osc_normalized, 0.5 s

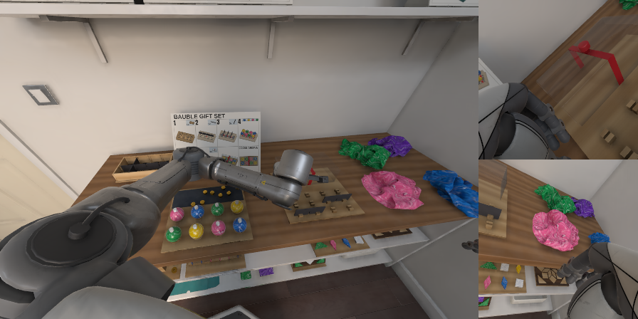R 478 -401 958, 0 0 -100, 100 0 0, 104, tips 9 -10 133, 25 112 135, 6 113 135, -11 113 131. L 566 74 900, 1 0 -100, -93 -36 -1, 16, tips 16 -34 134, 25 -67 136, 7 -67 136, -11 -43 71. Base. Head 27 40. Camera 130 37 1377, 68 35 -64, 46 -89 0

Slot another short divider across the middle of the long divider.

[0.000, 0.000, 0.000, 0.000, 0.000, 0.000, -1.00, 0.000, 0.000, 0.000, 0.000, 0.000, 0.000, 0.000, 0.000, 0.000, 0.000, 0.000, 0.000, 0.045, -0.715, -0.102, 0.003, 0.010, 0.302, 0.69, 0.000, 0.000, 0.000, 0.000, 0.000, 0.000, 0.000, 0.000, 0.000, 0.000, 0.000, 0.000, 0.000, 0.000, 0.000, 0.000, 0.000]
